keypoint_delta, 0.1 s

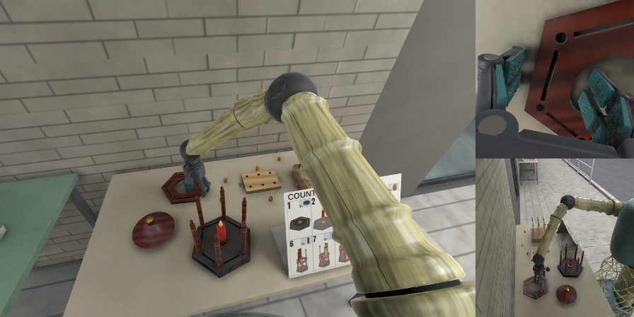R -187 742 654, 0 100 0, -92 0 39, 78. Base. Head -3 40. Camera 759, 0 65 76, 100 0 0

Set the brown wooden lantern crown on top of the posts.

R500500500464500516536500485 B500500500
